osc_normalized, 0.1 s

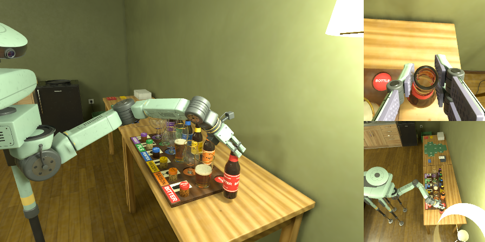R 923 -106 242, 71 6 -70, 16 -98 7, 27. Base. Camera 504 -740 602, 28 90 -33, 96 -29 2

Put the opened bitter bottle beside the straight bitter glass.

[0.094, 0.054, 0.024, 0.000, 0.000, 0.000, 0.71, 0.000, 0.000, 0.000]
